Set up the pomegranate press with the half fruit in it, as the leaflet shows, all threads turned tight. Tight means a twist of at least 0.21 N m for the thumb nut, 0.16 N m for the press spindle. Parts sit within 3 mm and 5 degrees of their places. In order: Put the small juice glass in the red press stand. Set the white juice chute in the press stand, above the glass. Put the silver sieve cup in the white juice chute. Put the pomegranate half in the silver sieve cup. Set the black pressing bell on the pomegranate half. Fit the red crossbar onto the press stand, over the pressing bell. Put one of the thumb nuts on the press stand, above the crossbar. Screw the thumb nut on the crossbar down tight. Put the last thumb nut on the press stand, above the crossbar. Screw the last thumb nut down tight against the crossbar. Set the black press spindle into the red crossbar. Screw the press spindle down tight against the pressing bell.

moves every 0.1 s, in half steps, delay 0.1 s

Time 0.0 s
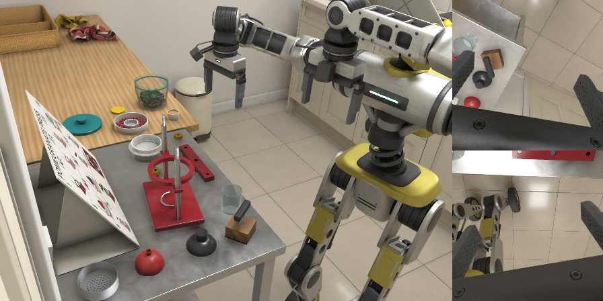C534 R504640523500600500430500572110e515614588 L562617468500600500570500428110e611568416

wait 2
R500504496499500498500
R500512487
R500520478496500497500
R501526470496500496500e487512488
R502530463495500494500e485514483
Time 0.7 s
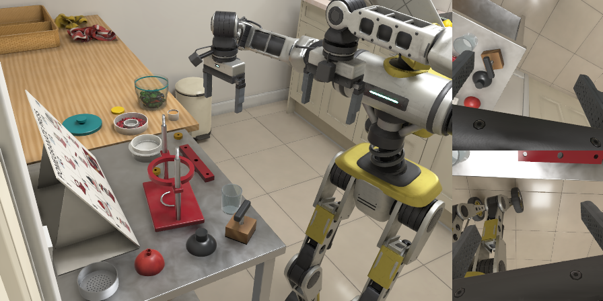C534 R504644519502600498430503572110e513617586 L562617468500600500570500428110e611568416

R505534455495498494500e481514476
R506538450495496494500e479516470
R510542444495496494500e478516469
R513544440496496496500e477514462
R516544438496494497500e476510456
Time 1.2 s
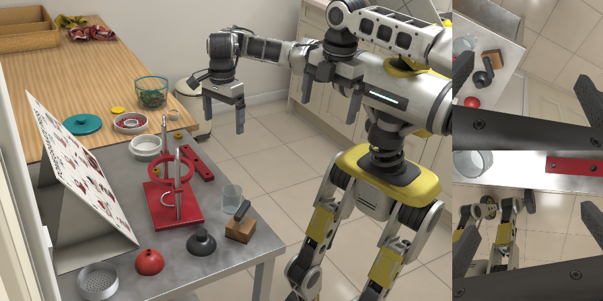C534 R506655505508599493428510569110e507621577 L562617468500600500570500428110e611568416

R519544439499494498500e476506456
R521544443500492500500e477498449
R521542447501492502500e480498454
R519542453502492504500e481492453
R517540458503492505500e483488457
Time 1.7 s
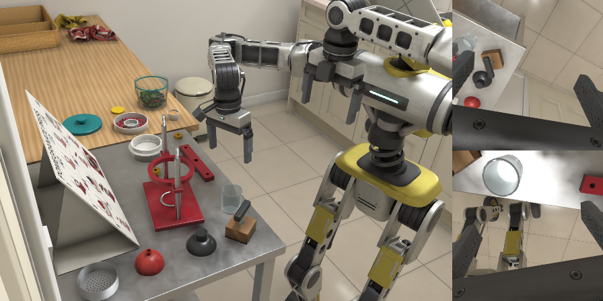C534 R511667489508600495424509564110e501621563 L562617468500600500570500428110e611568416

R514534466503492505500e487484460
R512530474504494507500e489484465
R507528479504494507500e491484469
R505524484504494507500e493484472
R504518489503496505500e496488478
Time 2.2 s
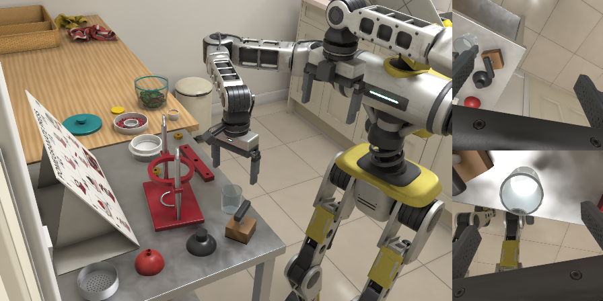C534 R514675482502600499419502559110e498617553 L562617468500600500570500428110e611568416

R501512493502498504500e497494486
Re498494492
R500502500
hold
hold
hold
